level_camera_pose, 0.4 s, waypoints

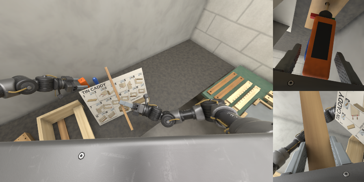R -85 508 239, -93 -33 18, -22 87 44, 44. L -376 575 416, 57 66 49, -67 2 74, 67. Base. Camera 764, 0 85 53, 100 0 0
R479627310407467518478587544044 L406644354557566549433502574067 B500500500

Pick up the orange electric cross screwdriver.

R479627309408466518477587544034 L410648357557566549433502574067
